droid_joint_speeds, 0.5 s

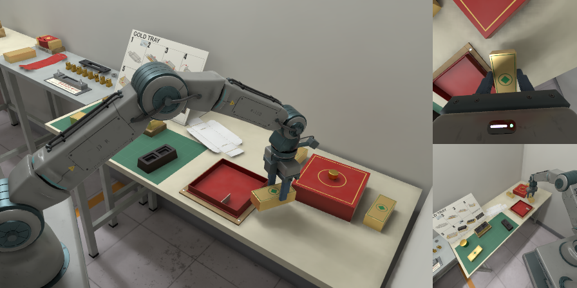R joints -3 51 -4 68 4 61 -2, 704 6 82, 0 0 -100, 0 -100 0, 51. Torso joints 484. Base. Camera 195 -648 777, 36 75 -56, 91 -41 3

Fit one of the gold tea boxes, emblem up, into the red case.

[-0.42, -0.36, -0.29, 0.61, 0.19, -0.22, 1.24, 0.57, 0.000, 0.000, 0.000, 0.000]
